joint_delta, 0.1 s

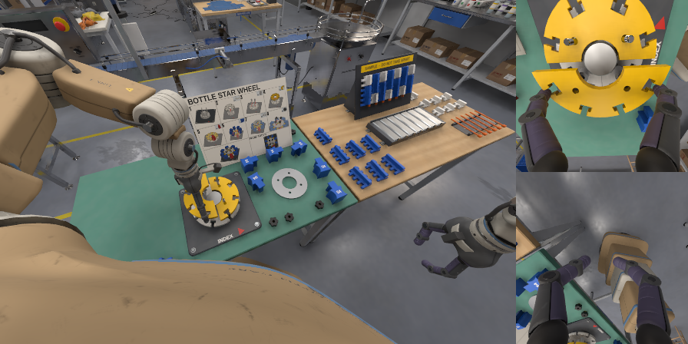R joints 107 59 -117 129 -75 -2 -31, 292 -350 152, 0 0 -100, -99 -15 0, 34, tips 0 -25 146, 0 25 146. L joints 97 42 -115 129 -72 -8 -146, 279 279 114, -2 2 -100, -77 -64 0, 126, tips 0 84 140, 0 -84 140. Torso joints 581. Base. Head 17 54. Camera 86 21 620, 55 17 -81, 30 -95 0

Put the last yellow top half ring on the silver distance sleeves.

R498499499498502498499499t500500500i500500500 L481496487484515479486500t500491504i500513506 T501 B500500500
